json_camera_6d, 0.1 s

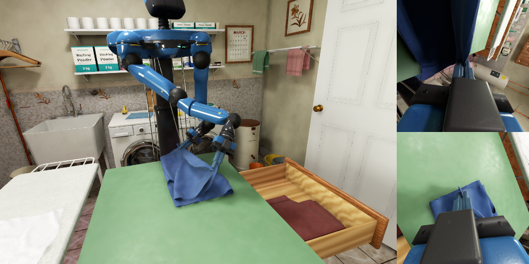R 71 143 834, -38 87 -32, -89 -44 -13, 3. L -97 96 1185, -73 67 -13, -58 -72 -38, 6. Base. Camera 697, -4 -95 -32
{"right": {"position": [0.071, 0.143, 0.834], "rotation": [0.251, -0.239, -0.938, -0.889, -0.440, -0.125], "gripper": 0.003}, "left": {"position": [-0.097, 0.096, 1.185], "rotation": [0.347, 0.199, -0.917, -0.583, -0.719, -0.377], "gripper": 0.006}, "base": [0.000, 0.000, 0.000]}

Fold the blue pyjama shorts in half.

{"right": {"position": [0.071, 0.143, 0.834], "rotation": [0.251, -0.240, -0.938, -0.889, -0.441, -0.125], "gripper": 0.001}, "left": {"position": [-0.097, 0.096, 1.186], "rotation": [0.346, 0.201, -0.917, -0.583, -0.720, -0.377], "gripper": 0.004}, "base": [0.000, 0.000, 0.000]}
